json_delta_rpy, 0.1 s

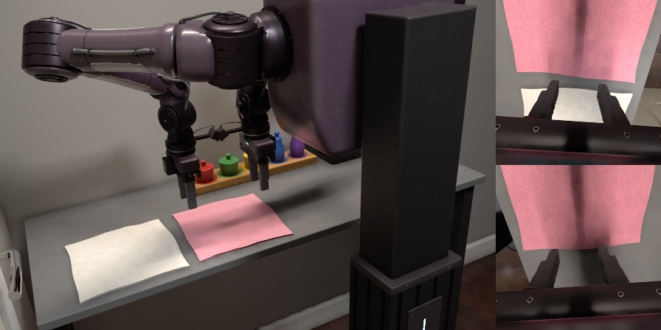R 340 57 105, 0 0 -100, 100 -6 0, 50. L 351 243 105, 0 0 -100, -100 5 0, 50. Base. Camera -655 556 646, 83 -39 -41, -45 -89 -7

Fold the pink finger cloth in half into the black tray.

{"right": {"position": {"x": 0.5, "y": -0.6, "z": -10.2}}, "left": {"position": {"x": 0.2, "y": -1.2, "z": -10.4}}, "base": {"forward": 0.0, "left": 0.3, "turn_left": 0.0}}
